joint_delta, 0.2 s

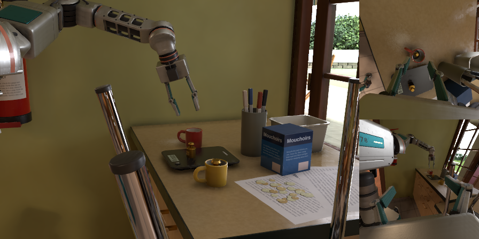R joints 44 24 -22 95 -90 107 -111, 466 -67 272, -39 92 -7, 84 39 37, 144. L joints 36 118 -53 99 -109 72 89, 332 817 148, 16 34 -93, 88 38 29, 57. Torso joints 308. Camera 970 -325 421, -49 84 -23, 86 50 0

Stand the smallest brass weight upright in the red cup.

R500500500500500499501500 L529533462574470455573523
